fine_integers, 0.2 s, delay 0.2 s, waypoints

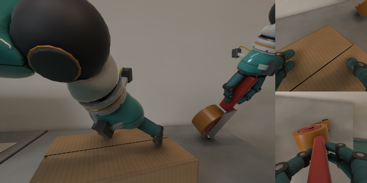R 408 -500 188, 49 -13 -86, -22 -97 2, 18, tips 0 -19 146, 12 15 146, -12 18 146. L 445 -167 124, 54 -52 -66, -73 -67 -7, 98, tips 0 58 146, 12 -57 147, -12 -58 146. Base. Camera 185 -43 246, 88 -47 -9, -47 -88 0
40762,-49976,18850,29400,-3260,8024,1819,0,-1896,14597,1152,1486,14628,-1152,1781,14645,44457,-16744,12355,24016,-11018,11249,9796,0,5803,14566,1151,-5653,14692,-1151,-5752,14648,0,0,0

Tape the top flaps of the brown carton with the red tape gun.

42159,-50325,19771,29200,-3274,8652,325,0,-918,14232,1152,1111,14507,-1151,957,14442,44554,-16641,11674,24181,-11066,11160,10187,0,6054,14553,1152,-5690,14688,-1151,-5895,14575,2,-4,12
